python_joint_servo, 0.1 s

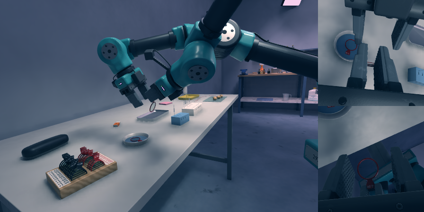R joints -8 63 38 155 -108 34, 725 -119 161, -42 -16 -89, -33 -89 31, 52. L joints -31 41 102 36 -21 150, 677 -83 182, 79 -41 -46, -32 -91 26, 13. Camera 530 457 253, 23 -95 -20, -97 -22 -7
right.servo_j([-0.137, 1.093, 0.671, 2.707, -1.892, 0.593])
right.gripper.move(0.052)
left.servo_j([-0.543, 0.718, 1.783, 0.621, -0.373, 2.627])
left.gripper.move(0.013)

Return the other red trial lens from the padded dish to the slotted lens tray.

right.servo_j([-0.111, 1.105, 0.593, 2.609, -1.855, 0.559])
right.gripper.move(0.092)
left.servo_j([-0.478, 0.742, 1.682, 0.518, -0.208, 2.625])
left.gripper.move(0.010)
